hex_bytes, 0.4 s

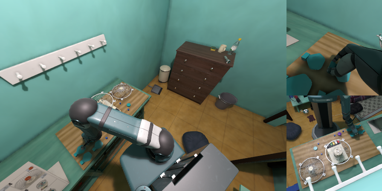R -461 839 209, -24 92 -29, -77 0 64, 12, tips 16 27 124, 15 64 126, 6 44 69. Base. Camera 1666, 0 77 64, 100 0 0

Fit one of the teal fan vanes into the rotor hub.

8249117AC7F3801827FFF800800800800800800800800800800800800
